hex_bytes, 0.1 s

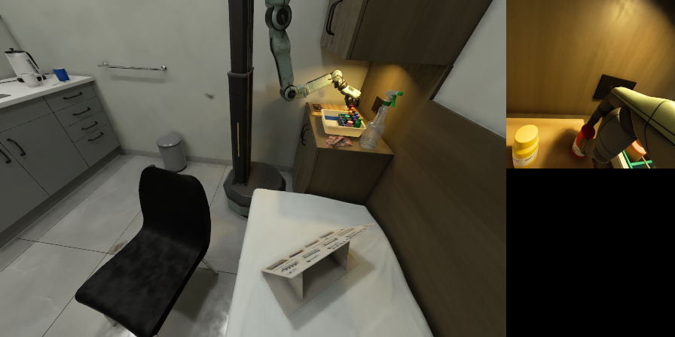R 749 469 1368, 32 94 14, 78 -17 -61, 13, tips 20 33 148, 21 77 150, 8 53 85, -13 48 75. Base. Camera 1375, 2 62 78, 100 -3 0

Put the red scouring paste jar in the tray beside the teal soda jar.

8078047ED800800800FFF8008008008008008008008008008008007EA800800800
